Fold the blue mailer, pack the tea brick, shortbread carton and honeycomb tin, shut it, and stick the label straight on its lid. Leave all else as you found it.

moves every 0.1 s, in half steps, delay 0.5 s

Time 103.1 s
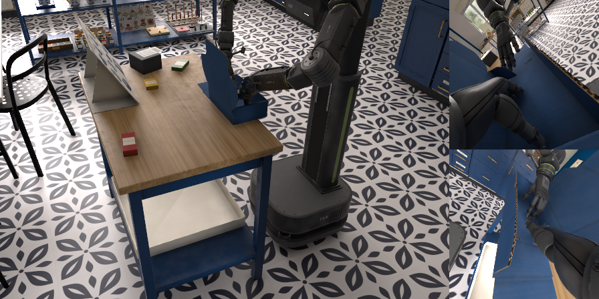C536 R502711665500600499495499400023t547587563i522618584m504626589r484622581l467602574e509626750 L515713614496600501555503416081t513511603i518411604m502410605r489410602l476412586e573635546

R467506530490494499500m500500499
R502504548483504492500m500500499 Lm504502501
R539504570478514485500
R568504578476524481500m500499500 Lm504502501
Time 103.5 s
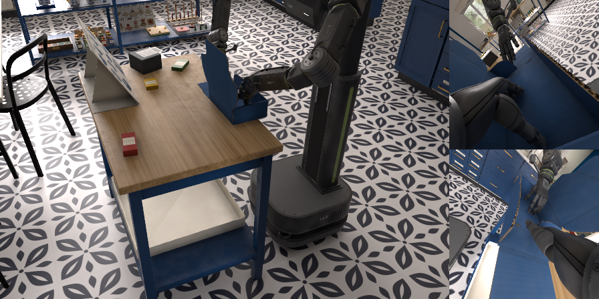C536 R495713674501600494504494400022t547587563i522619584m504625591r485622582l467600576e506619751 L514713614496600502555503417081t513511603i518411604m503410605r489410602l476412586e573635546

R582504575475528479500m500503496e581498557
R586504560477530479500e578500547
R586506548481528478500e581508541
R587506538483530478500i500500499e591514537
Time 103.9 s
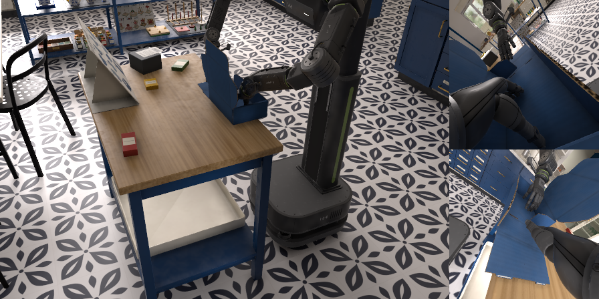C536 R490714679503599488507488401023t547587563i522619584m504626589r485622582l467601574e511622754 L514713614496600502555504417081t513511603i518411604m503410605r489410602l476412586e573635546

R593506535483532476500e607522534 Lm505502501
R595504533483534474500e612520529
R592504529485534474500i500501499e615516522
R580500515486534471500i501503496e602516514 Lt500497501m504503501
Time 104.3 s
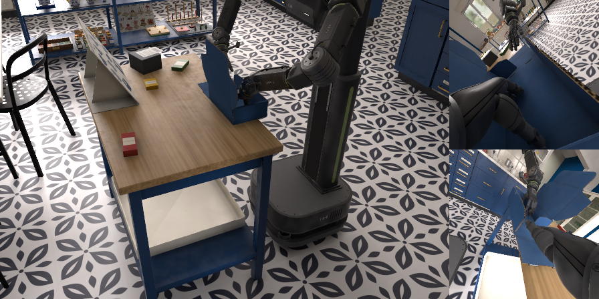C536 R503714691512596473490475404022t547587563i522619584m504625590r485622582l467601574e524622764 L515713614496600501555503417081t513511603i518411604m503410605r489410602l476412586e573635546

R566498492488532469500e585516506 Lm503503501
R553496457492530469500e566524496
R547496422494524470500e551538486
R535498419497518476500e536538484 Lm503504501
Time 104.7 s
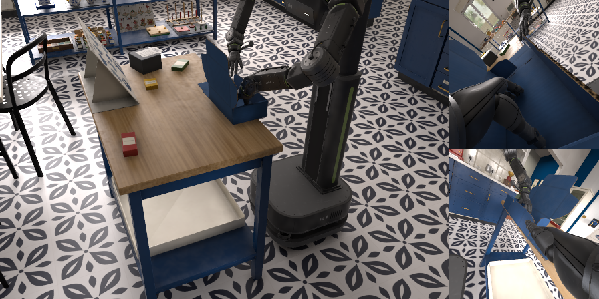C536 R517715697519590461469467411022t547587563i522617586m504626589r485622582l467601574e540624770 L514713614496600501555503417081t513511603i518411604m504410605r489410602l476412586e572635546

R520498445e523526487
R488494467497504488500e491518489
R450488472494498481500e450516488 L506514499498502498500m502504502
R429484462493490473500e419522482 Lt501496501
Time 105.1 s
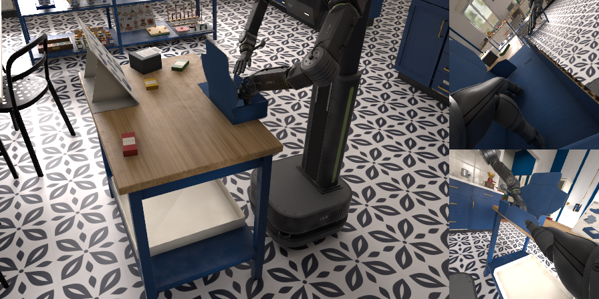C536 R530715696525583451447469421022t547587563i522618585m504626589r485622582l467602574e555627771 L515713614496600501555503417081t512511603i518411604m504409605r489410602l476412586e572635546

R428480452492482467500e408526473 Lm502505502
R439480445496474466500e409528465 L506514499
R453480443498470466500e410530456
R471480441500466468500m500504495 Lm501505502
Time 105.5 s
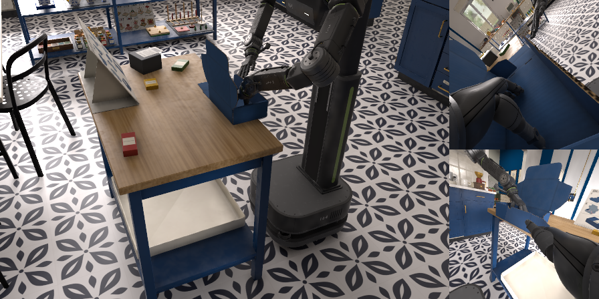C536 R533714686530579447438474426022t547587563i522618585m504626589r485622582l467602574e559633769 L515713614496600501555503417081t512511603i518411604m504409605r489410602l476412586e572635546

R489482441501464472500m500504494
R505486443503462475500m500504493 Lt501495502
R518490447504458481500i500503496m500500499 Lt501494502m501505502
R531494458504456485500
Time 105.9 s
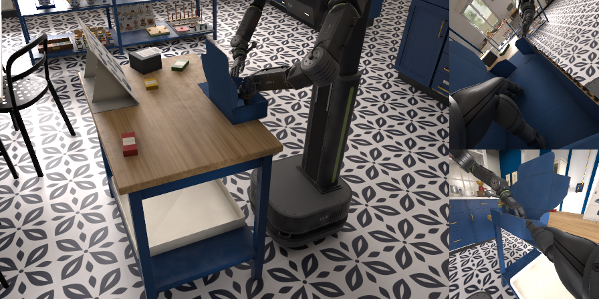C536 R523711678548570447441481421022t547587563i522618585m504625590r485622582l467602574e545637765 L515713614496600501555503416081t513511603i518411604m504409605r489410602l476412586e572635546

R545496472505456489500i501503495 Lt501494502m501506502
R542498485503464496500m500504495
R528498495502478498500i502503495 Lm500506502
Ri503501497
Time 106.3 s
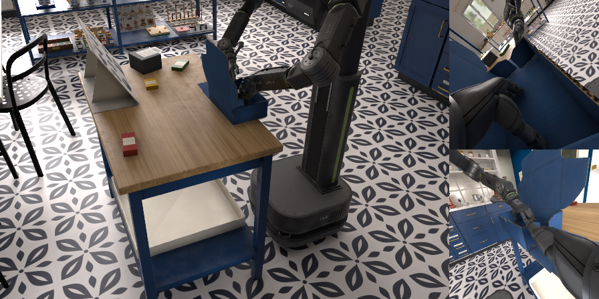C536 R520708669569559459456490411023t547587563i522618585m504627588r485622582l467602574e533643756 L515713614496600501555503416081t512511603i518411604m504410605r489410602l476412586e572635546

Ri504500498
Ri504498501l500500499 Lt502494502
Ri505499498 Lm498506502
Ri505497500m500499500
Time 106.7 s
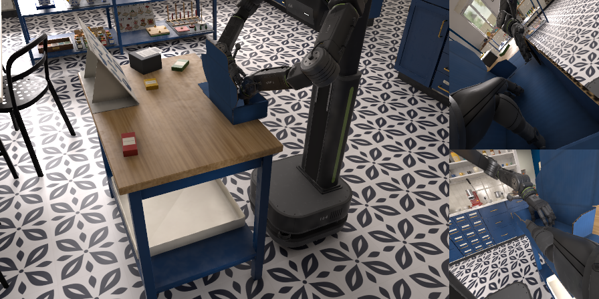C536 R527707664581555479478495403023t547587563i521620582m504624591r485622582l467602573e527647749 L515713614496600501555503416081t513511603i518411604m505410605r489410602l476412586e572635546

Ri505499498m500502497l500500499
R502500500i505499498m500503496l499503497
Ri504499500 Lm498507501
R498500500498502502500i503499501m500503495
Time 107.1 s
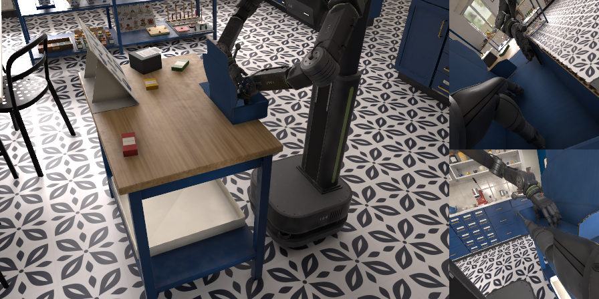C536 R528707664582554482482496402024t547587563i520622580m504626589r485622582l467602573e527647748 L515713614496600501554503416081t512511603i518411604m505410605r489410602l476412586e572635546

R482500502498514502500i502499502m500503495 L504514498
R466500506498526504500i501499503m500500499l500500499 Lm498507502
R462502517499536506500i500499503
R467502526497540510500m500499500 Lt503494502
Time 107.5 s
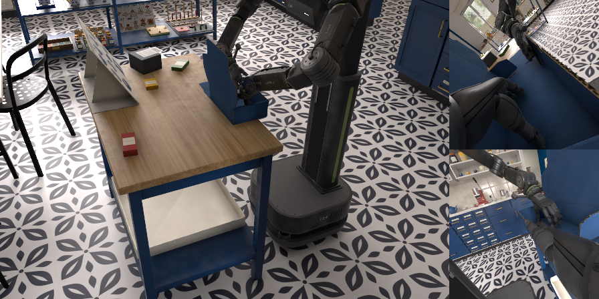C536 R528707664582554483482496402024t547587563i523622577m503626589r485622582l467600575e527647748 L515713614496600501554503416081t512510603i518411604m504410605r489410602l476412586e572635546

R475506539498538514500i499499503m500503496l501500500
R484508550496536521500i497498503m500504495l500502497e540464550 Lm498508502
R499514561499534526500i497499502 Lt504494502
R514518567500532532500
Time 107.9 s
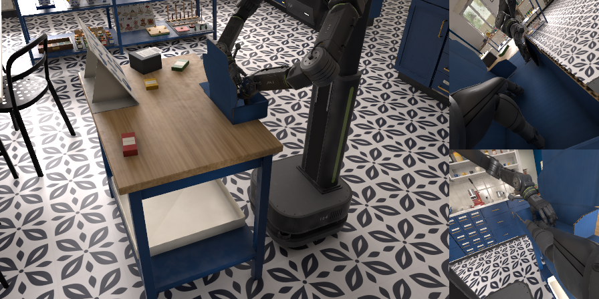C536 R526707664580555477476495403025t547587563i526622577m503627588r485622582l466603573e528647749 L515713614496600501554503416081t512511603i518411604m504410605r489410602l476412586e572635546

R519522570500528536500 Lm497508502
R516522569499522540500
R514524565499518542500e603498522
R515526561499518544500 Lm498508502
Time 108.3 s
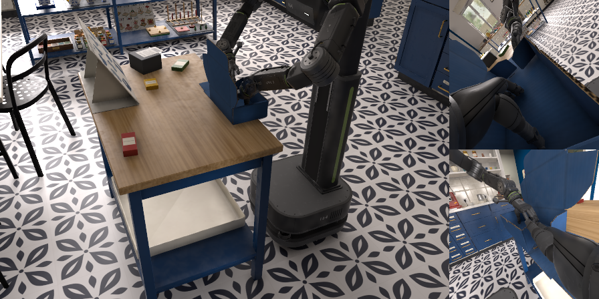C536 R520708669569560459455491411023t547587563i525621580m503625590r485622582l467601575e533642756 L515713614496600501554503416081t512511603i518411604m504410605r489410602l476412586e572635546

R525528557501520544500
R535532554501522544500 Lt505493502
R540534550501522542500
R539538544501522542500
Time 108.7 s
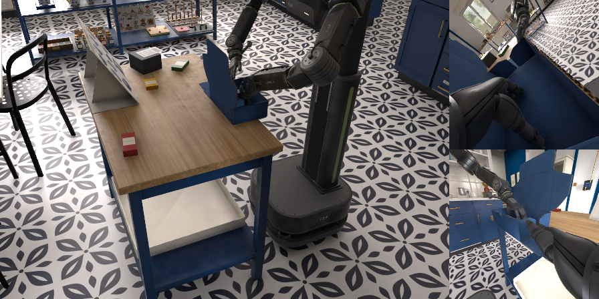C536 R522711680547571449444479420023t547587563i522620581m503626589r485622582l467601574e545637765 L515713614496600501554503416081t512511603i518411604m503410605r489410602l476412586e572635546

R530540535501522542500e628540426
R517544524503522542500 Lt506493502
R504550514503520542500 Lm499509502
R493558507505520544500
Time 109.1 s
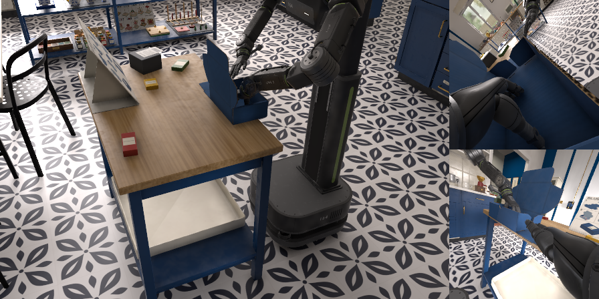C536 R524716690522580444443464426023t547587563i522620581m503626589r485622582l467601574e566638765 L515713614496600501554503416081t512511603i518411604m503410605r489410602l476412586e572635546

R484570502505518544500
R481572496505516540500 Lt506493502
R485552494503512528500 Lt506492502
hold
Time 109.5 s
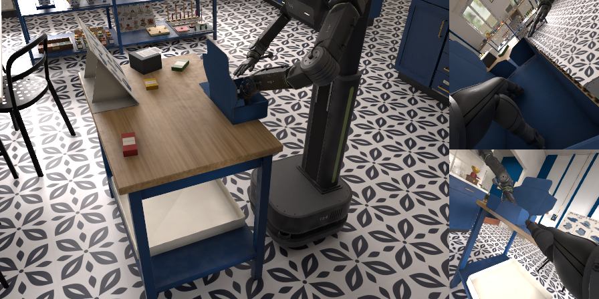C536 R528722697494582443444450434023t547587563i522620581m503626589r485622582l467601574e587644755 L515713614496600501554503416081t512511603i518411604m503410605r489410602l476412586e572635546

hold
Lt506491502m498510502
hold
hold
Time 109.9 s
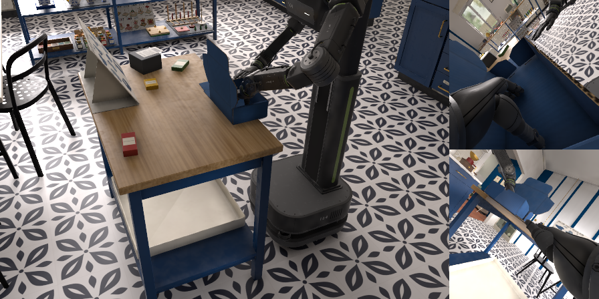C536 R525733698468578447452438438023t547587563i522620581m503626589r485622582l467601574e592655739 L515713614496600501554503416081t512511603i518411604m503410605r489410602l476412586e572635546

Lt506491503
Lt506490503
R498502498 Lt506492502
hold
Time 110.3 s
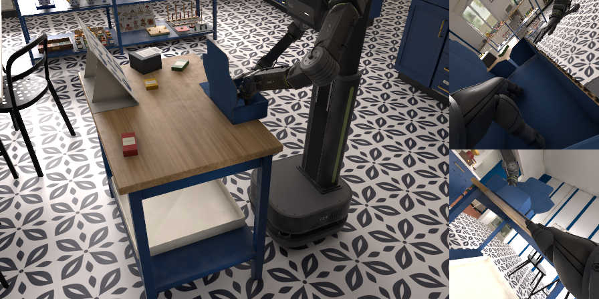C536 R524736698461576448454435439023t547587563i522620581m503626589r485622582l467601574e591658734 L515713614496600501554503416081t513510603i518411604m503410605r489410602l476412586e572635546

Lt506493501
Lt506493501m499511502
Lt506494501
Lt505496501
Lt505497500
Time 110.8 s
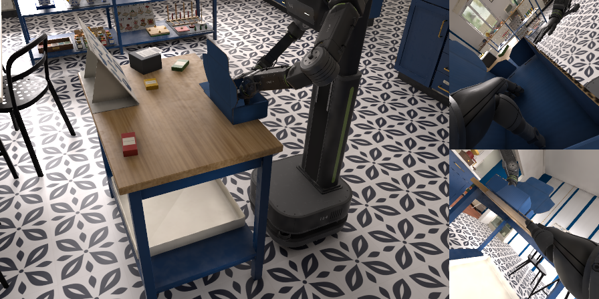C536 R524736698461576449454436439023t547587563i522620581m503626589r485622582l467601574e591658734 L515713614496600501554503416081t513510603i518411604m503410605r489410602l476412586e572635546

hold
R498500500 Lt504497500
R492500501500498500500 Lt506497500
R484498498500496500500
R471498491e483512494
R460500485 Lt506496501
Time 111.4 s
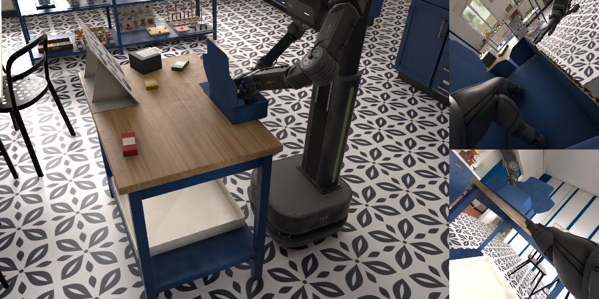C536 R524737697461576449454436439023t547587563i522620581m503626589r485622582l467601574e591659734 L515713614496600501554503416081t514510603i518411604m503410605r489410602l476412586e572635546

R451500480 Lt504496501
R451492480502496500500 Lm499511502
R454460489507486495500 Lt503496501
R458426499511474493500
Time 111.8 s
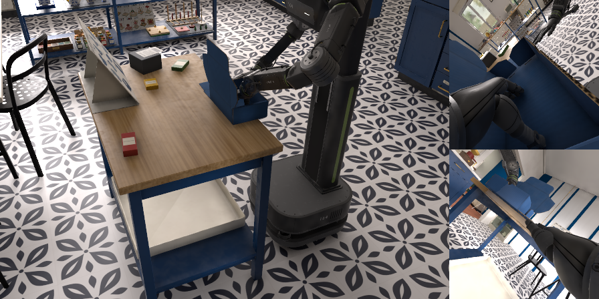C536 R523737698462576448454436439023t547587563i522620581m503626589r485622582l467601574e590659735 L515713614496600501554503416081t514510602i518411604m503410605r489410602l476412586e572635546

R460410499515464492500e460448602
R461408493513458492500r500501499e436446604
R460414483513454494500r500500499e416448593 Lt502496501
R461418475511454495500e403450578
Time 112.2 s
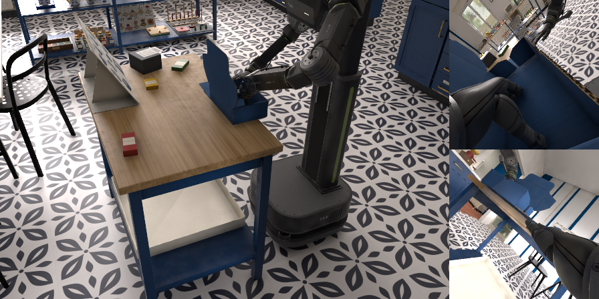C536 R516736695463577448455436438023t547587563i522620581m503626589r485622582l467601574e586661733 L515713614496600501554503416081t514510602i518411604m503410605r489410602l476412586e572635546

R465422462512452497500
R470424449512452497500i500502498
R476428434512452499500
R481434424514454498500 Lt501496501
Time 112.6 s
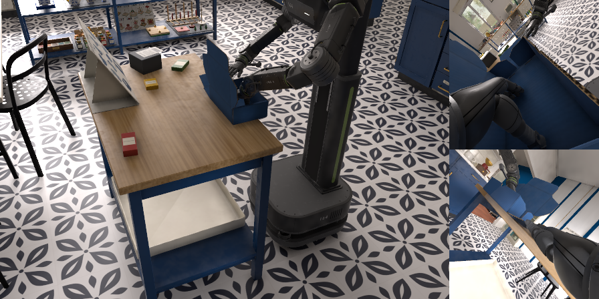C536 R509724694475582449465443426023t547587563i523619583m503626589r485622582l467601574e580654748 L515713614496600501554503416081t514510602i518411604m503410605r489410602l476412586e572635546

R488442413520456500500i500503497r500500501
R494452414522462501500
R497468440516474502500m500503496
Ri500499501
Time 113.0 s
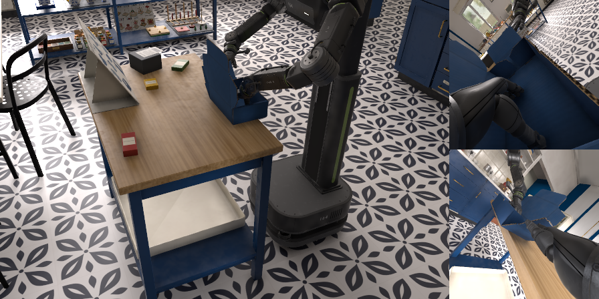C536 R503710689492586450486450415023t547587563i522619583m503626589r485622581l467601574e563646759 L515713614496600501554503416081t514511602i518411604m503411605r489410602l476412586e572635546

Rm500504495 Lt500496500m499510502
R500498502m500504494
R493504527500502500500m501504494 Lt500495501
R486512552500506500500m501504494 Lt499495501
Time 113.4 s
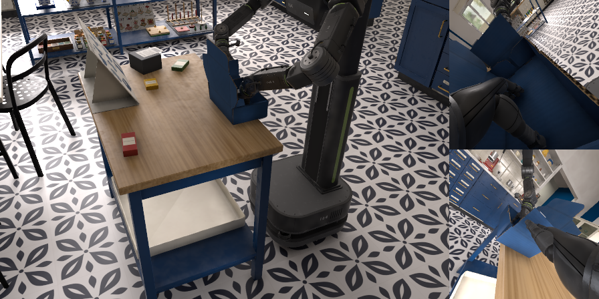C536 R501701675504591460509459409024t547587563i522622580m503626590r485622582l467601574e544642760 L515713615496600501554503416081t514511602i518411604m503411605r489410602l476412586e572635546

R482520569500510500500m501503494
R481528575500512500500m501503494e522486517 Lm499510502
R483538573502512500500m501502494
R484542570504512500500m501502494
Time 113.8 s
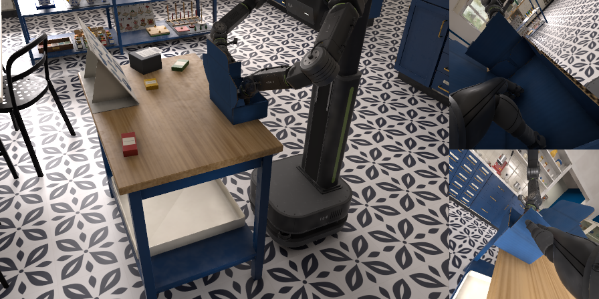C536 R501699672506593463515463408024t547587563i522621581m503626589r485622582l467602574e540642759 L515713614496600501554503416081t514511602i518411604m503411605r489410602l476412586e572635546

R484530570504514502500m500501496
R482512571506516501500m500500501
R482484569506516501500m499502500l500500499
R485466560506514499500m500500501
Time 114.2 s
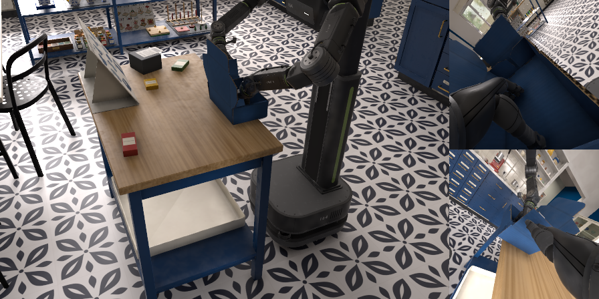C536 R498701682504593462510462408025t547587563i522621581m504628587r485622582l467602574e543640762 L515713614496600501554503416081t514510602i518411604m503410605r489410602l476412586e572635546

R490468537m500498503
R496482517502504500500l499500500
Rl499503497
Lt499495501
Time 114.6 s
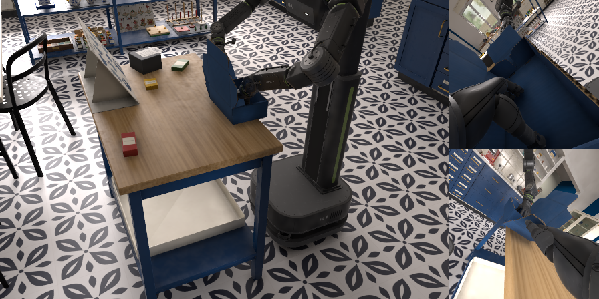C536 R495707694501593464503464407026t547587563i522621581m504630582r485622582l467602573e547639764 L515713614496600501554503416081t514510602i518411604m503410605r489410602l476412586e572635546

hold
Rl500500499
Rt502499501i500498502
Rt516484510i499492509m500495505r500498502
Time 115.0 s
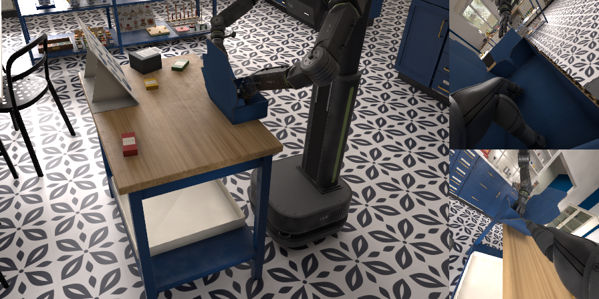C536 R493702702499594466497466406025t547587563i522621581m504629585r485622582l467600575e549633768 L515713614496600501554503416081t514510602i518411604m503410605r489410602l476412586e572635546

Rt518460525i497481517m499482513r501491508l501499501 Lt498495501
Rt501436537i496475519m499474516r503484513l504495505
Rt464423534i497476515m500468514r503476516l507493507
Rt451437520m500477508r503483510l507492507
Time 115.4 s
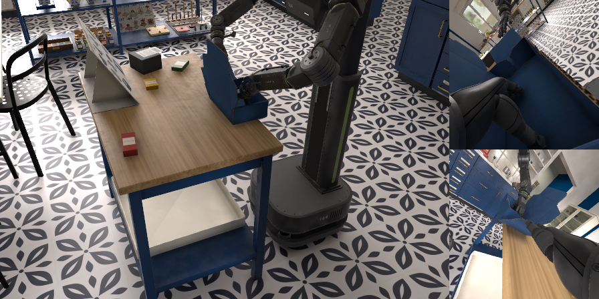C536 R493702703499594466497466406025t547587563i522621581m504629586r485622582l467602573e549633768 L515713614496600501554503416081t514510602i518411604m503410605r489410602l476412586e572635546

Rt463462505m500487503r502485507l505494504
Rt483482497r501491503l503495504
Rt491493498
hold
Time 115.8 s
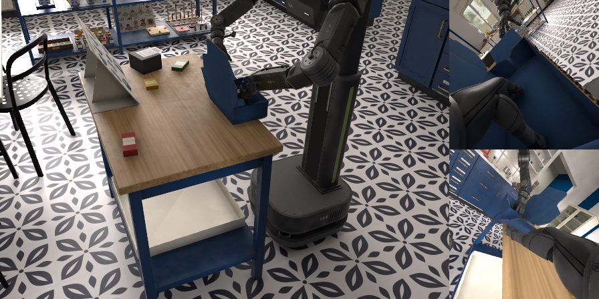C536 R493702703499594466497466406050t561542592i519600599m503608600r487610592l469597579e549633768 L515713614496600501554503416081t513510602i518411604m503410605r489410602l476412586e572635546

R499500492496500500500t496506501i499496501m500496500r500496500l501497502
R494506468486504502500t499509501i499491501m500491500r500491500l501493504e502530484
R489512441474506501500i500493501m500488500r500489500l501491504e504558465 Lm500509502
R484516419466508502500t500505500i500494500m500495500r500495500l500497502e508578447
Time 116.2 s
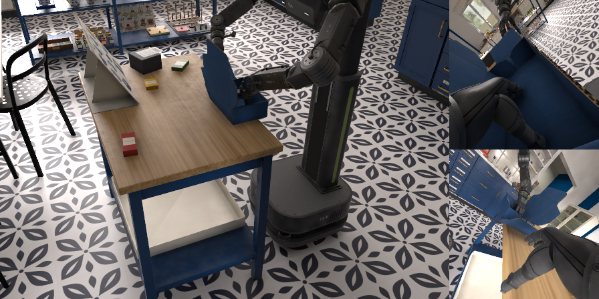C536 R493702703499594466497466406081t518492604i518590604m503590605r490591602l475589585e549633768 L515713614496600501554503416081t513510602i518411604m503410605r489410602l476412586e572635546

R483518411462508503500t500501500r500496500l500497501e508586435
R485518407460508503500t500511501i500493501m500498500e507584427
R487512409464504502500t500501500i500498500 Lt497495501
R496482420476494503500t500511500i500494500m500496500
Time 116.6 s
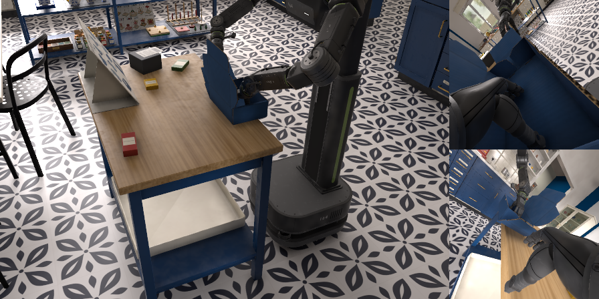C536 R493703700498592462496462408074t513497605i517583605m503584605r490584602l476584588e549635767 L515713614496600501554503416081t513510602i518411604m503410605r489410602l476412586e572635546

R508454429490484501500t500497499i500502499m500499500
R516438432500474502500t500496499i500502500
R519440427507466505500
R523454421511462511500t500497500
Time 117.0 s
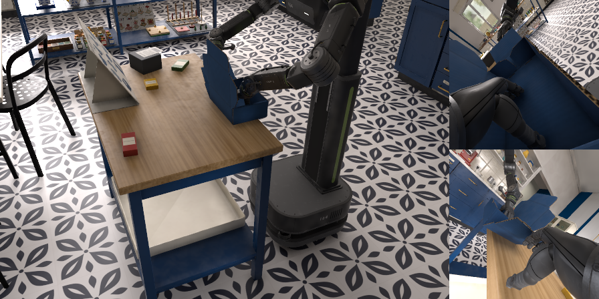C536 R490705685495582442493442419062t513503605i518577606m503579605r490579602l477579590e550648757 L515713614496600501554503416081t514510602i518411604m504410605r489410602l476412586e572635546

R522470417512460517500i500499500r500499500l500499501
R520490417505460522500t500501500e443512463
R517508421499462526500t500502500i500499500m500498500r500498500l500498501e452524449 Lt497495500
R514526432500472532500t500508500i500498500
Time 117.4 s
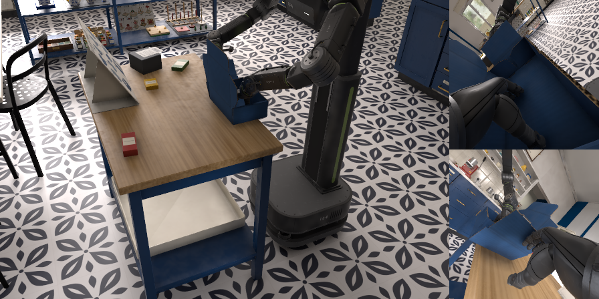C536 R491698672501578437501437422062t513503604i518578605m503577605r490578602l477579590e547652752 L515713614496600501554503416081t513510602i518411604m503410605r489410602l476412586e572635546

R511538444505482538500t500516500i500494500m500495500r500497500l500498501
R509540457511494543500t501525498i500488500m500492500 Lt497495501
R506534469517502544500t501520497i500488499m500492499r500496500l500497501
R506528479519508544500t500491500i500500499m500499500 Lt497496501m499510501
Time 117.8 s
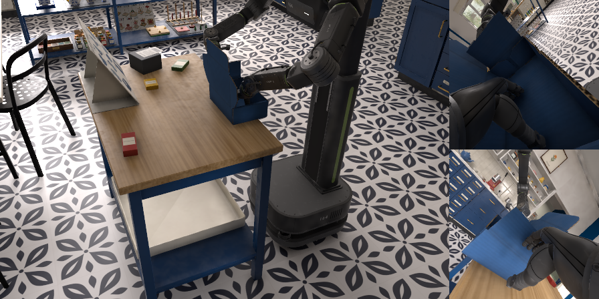C536 R495694658506581442526442422062t513502604i517576606m503577605r490578602l477579590e538652749 L515713614496600501554503416081t513510603i518411604m504410605r489410602l476412586e572635546

R505524487519510544500t499486501i500501500m500500501r500496500l500497500
R503524492517512544500m500501501r500497500
R502524496517514544500t500498500i501494501m500497500r500495500l500497500
R502524500515514541500t500501500i501492500l500497500
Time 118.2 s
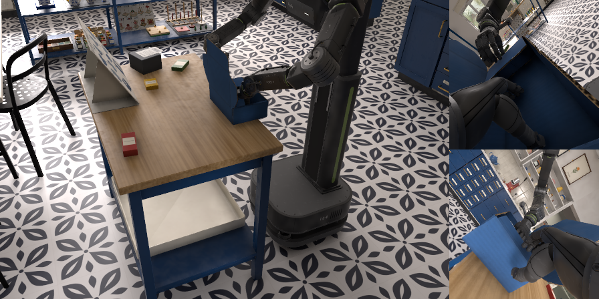C536 R496700650494583445545452424038t513520604i517570605m503571605r490575602l477576591e534656742 L515713614496600501554503416081t513510602i518411604m503410605r489410602l476412586e572635546

R502524500514516537500t500503500i501498500m500496499l500496500
R503522496516522530500t500505500i500501500m500495500r500495500l500495500
R505518489519528524500m500498500r500495500l500495500
R504518485520534520500t500501500i500499500m500500501r500497500l500497500 Lm500509502
